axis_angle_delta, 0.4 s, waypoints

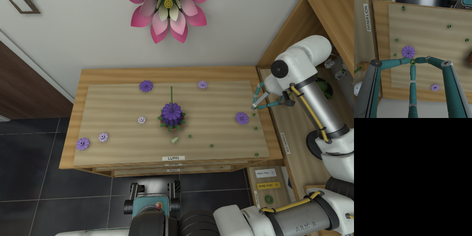R 491 -509 974, 0 0 -100, 42 91 0, 12, tips 0 -14 199, 11 6 199, -10 6 199. Base. Camera 175 -148 1587, 40 -3 -91, -4 -100 2

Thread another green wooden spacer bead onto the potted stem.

position: 0.6 9.9 6.8; rotation: 0.03 0.00 1.00 9.6; gripper: 0.0; thumb: 0.0 0.3 -0.1; index: -0.5 -0.1 -0.2; middle: 0.4 -0.2 -0.1
base: 0.0 0.0 0.0
